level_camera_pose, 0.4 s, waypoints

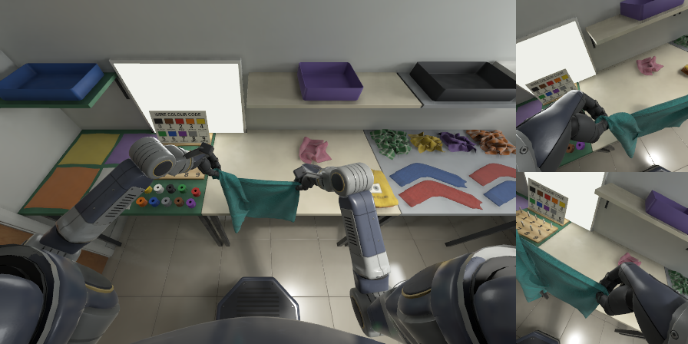R 137 554 322, -26 96 -8, 0 8 100, 0, tips 17 47 121, 21 59 126, 4 55 124, -13 53 122, -28 54 109. L -135 504 347, 34 94 -8, 1 -9 -100, 0, tips 15 -48 121, 21 -61 126, 4 -59 124, -12 -54 122, -28 -57 109. Base. Head 0 55. Camera 1628, 0 82 57, 100 0 0
R534638331474596492500508600000t500500500i500500500m500500500r500500500l500500500 L466626337534594492501491400000t500500500i500500500m500500500r500500500l500500500 B500500500 E500500

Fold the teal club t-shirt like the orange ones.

R534650331474596492500508600000t502517492i499483494m500497498 L466637337t503483492i499517494m500505498r500499500
